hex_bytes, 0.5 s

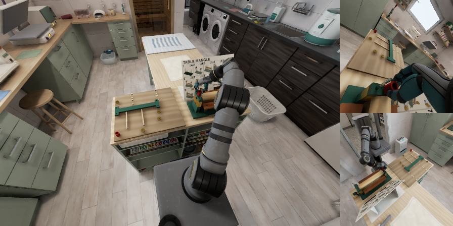R 190 500 564, -4 100 -2, -96 -3 29, 16, tips 13 24 104, 18 54 105, 3 52 104. Base. Head -13 52. Camera 685, 0 79 62, 100 0 0

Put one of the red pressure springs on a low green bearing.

7FF7FE830800800800C9B7F875A8258018828247FB83480E800800800800800
